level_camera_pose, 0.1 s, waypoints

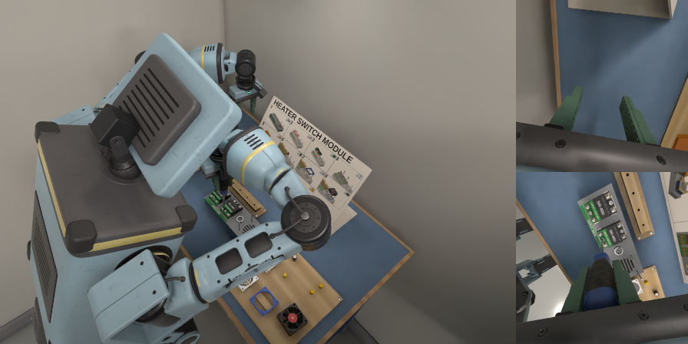R -72 771 604, 0 100 1, 89 0 47, 29. L -16 847 1014, 1 100 0, -85 1 -52, 51. Base. Camera 973, 3 76 64, 100 -4 0
R482693401500600501589500547029 L496712503501600500415501448051 B500500500

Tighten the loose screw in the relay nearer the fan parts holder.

R482694401500600501600500495000 B501501500
